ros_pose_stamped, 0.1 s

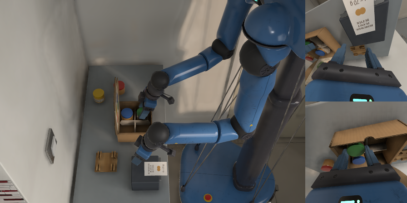R 449 14 61, 34 4 -94, -11 99 0, 51. L 428 276 133, 32 -13 -94, 38 92 0, 59. Base. Camera 317 959 1370, 5 -61 -79, -100 -9 0
right_pose: {position: {x: 0.4486, y: 0.0138, z: 0.0615}, orientation: {x: -0.054, y: 0.984, z: 0.009, w: 0.172}}
right_gripper: {position: 0.0508}
left_pose: {position: {x: 0.4277, y: 0.2759, z: 0.1326}, orientation: {x: 0.192, y: 0.966, z: -0.034, w: 0.171}}
left_gripper: {position: 0.0591}
base: {forward: 0.0000, left: 0.0000, turn_left: 0.000}

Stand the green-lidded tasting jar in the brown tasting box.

right_pose: {position: {x: 0.4486, y: 0.0138, z: 0.0564}, orientation: {x: -0.054, y: 0.984, z: 0.009, w: 0.172}}
right_gripper: {position: 0.0433}
left_pose: {position: {x: 0.4275, y: 0.2761, z: 0.1327}, orientation: {x: 0.192, y: 0.966, z: -0.034, w: 0.171}}
